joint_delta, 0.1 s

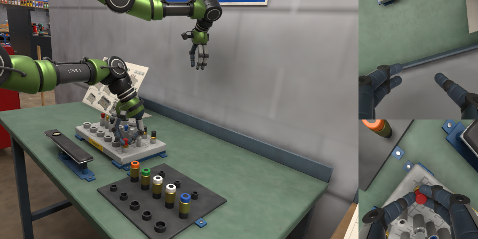R joints -40 3 87 -29 -69 -121, 440 23 79, -8 3 -100, -97 23 8, 5, tips 0 -11 143, 12 10 145, -12 13 146. L joints 1 55 42 -40 -101 -87, 744 302 312, 0 0 -100, -17 99 0, 53, tips 0 36 146, 12 -34 147, -12 -34 147. Torso joints 836. Base. Camera 400 -798 440, 24 92 -32, 97 -23 9

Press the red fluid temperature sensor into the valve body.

R499499501498500502495t500516493i500485493m500485494 L500497506500498498501t500501500i500500500m500499500 B500500500
